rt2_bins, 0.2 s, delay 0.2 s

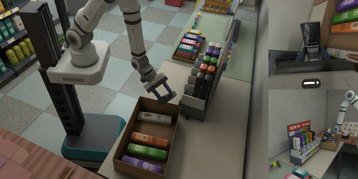R 539 -244 199, 66 -49 -58, -72 -18 -67, 48. Base. Camera 456 -936 937, -8 70 -71, 99 11 -1

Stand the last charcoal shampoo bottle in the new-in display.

0 134 136 132 106 131 146 156 128 128 128
